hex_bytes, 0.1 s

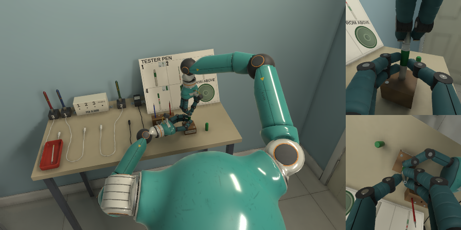R 40 736 948, 1 100 1, -77 1 -64, 2, tips 0 -11 145, 12 7 146, -12 8 146. L 28 792 946, 87 5 49, 50 0 -87, 8, tips 0 14 145, 12 -11 147, -12 -12 146. Base. Camera 863, -4 62 78, 100 6 0

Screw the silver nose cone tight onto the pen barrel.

8088028007FB807A94FFF800800800800800800800800800800800800800800800FFF800800800800800800800800800800800800
